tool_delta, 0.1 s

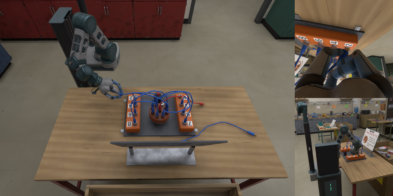R -180 850 710, 68 74 3, 41 -40 82, 11, tips 0 -16 159, -15 0 130, 0 14 157, 23 0 97. Base. Camera 990, 0 78 62, 100 0 0

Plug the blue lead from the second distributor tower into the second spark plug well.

R478510523530480493489t500516492i498500497m500480488r501500502 B500500500
